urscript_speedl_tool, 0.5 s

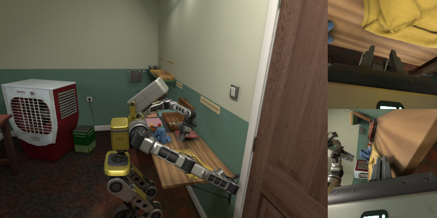R 365 796 1134, -20 17 96, 53 85 -4, 2. L 141 679 1363, -33 94 -7, 28 2 -96, 39. Base. Camera 1570, 1 31 95, 100 -3 0

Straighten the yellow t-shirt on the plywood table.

speedl(in_tool([-0.008, -0.036, -0.008, 0.00, 0.00, -0.59]), a=5) # right
rq_move(249) # right
speedl(in_tool([0.000, 0.000, 0.000, 0.00, 0.00, 0.00]), a=5) # left
rq_move(165) # left
set_base([0.000, 0.000, 0.000])
